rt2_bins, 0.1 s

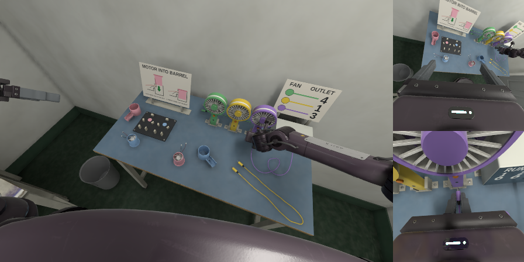R 593 -214 58, 59 -12 -80, -20 -98 0, 11. L 380 470 435, 56 -39 -73, -22 -92 32, 110. Base. Camera 125 12 740, 56 9 -82, 15 -99 0

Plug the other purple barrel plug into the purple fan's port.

0 130 128 128 128 128 128 255 128 128 128 128 128 128 0 128 128 128
